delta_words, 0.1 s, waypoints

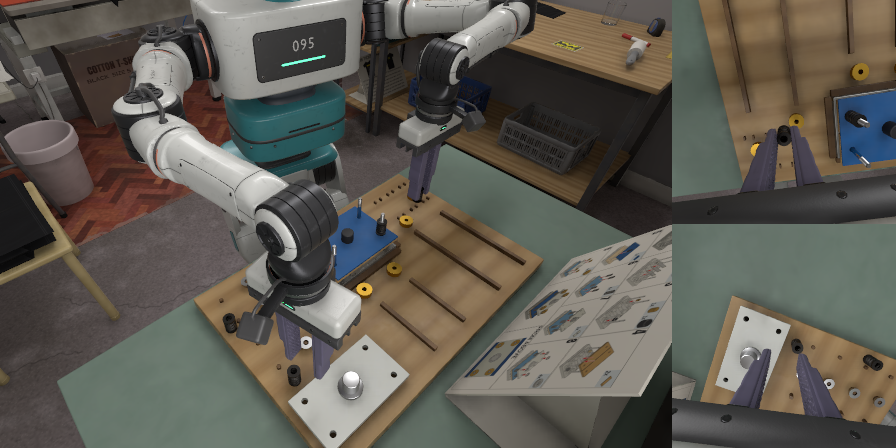R -33 516 273, 0 100 0, -83 0 56, 38. L 174 513 639, 0 100 0, -74 0 -68, 19. Base. Camera 619, 1 69 72, 100 -1 0

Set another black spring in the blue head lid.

R away 1 tipaway 0 L left 65 up 30 near 18 tipnear 1 close 4
